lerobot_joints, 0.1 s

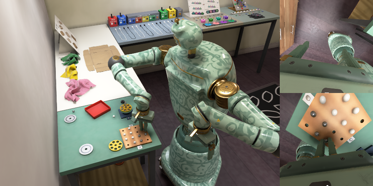R joints 108 14 -105 112 115 -91 83, 409 -9 23, 0 -1 -100, 67 -74 1, 13. L joints 87 84 -58 144 151 -128 107, 313 320 136, -9 0 -100, 0 -100 0, 110. Torso joints 213. Base. Camera 843 780 924, -38 -71 -59, -87 50 -4
{"right_j1.pos": 107.6, "right_j2.pos": 13.7, "right_j3.pos": -104.6, "right_j4.pos": 111.5, "right_j5.pos": 115.1, "right_j6.pos": -91.0, "right_j7.pos": 82.6, "right_grip.pos": 12, "left_j1.pos": 86.7, "left_j2.pos": 84.5, "left_j3.pos": -58.2, "left_j4.pos": 143.8, "left_j5.pos": 151.1, "left_j6.pos": -128.1, "left_j7.pos": 106.6, "left_grip.pos": 100, "t1.pos": 213.0, "forward.pos": 0.0, "left.pos": 0.0, "turn_left.pos": 0.0}

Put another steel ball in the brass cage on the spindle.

{"right_j1.pos": 109.9, "right_j2.pos": 14.4, "right_j3.pos": -103.7, "right_j4.pos": 112.6, "right_j5.pos": 117.8, "right_j6.pos": -91.7, "right_j7.pos": 82.8, "right_grip.pos": 10, "left_j1.pos": 86.7, "left_j2.pos": 84.5, "left_j3.pos": -58.2, "left_j4.pos": 143.8, "left_j5.pos": 151.1, "left_j6.pos": -128.1, "left_j7.pos": 106.6, "left_grip.pos": 100, "t1.pos": 213.0, "forward.pos": 0.0, "left.pos": 0.0, "turn_left.pos": 0.0}
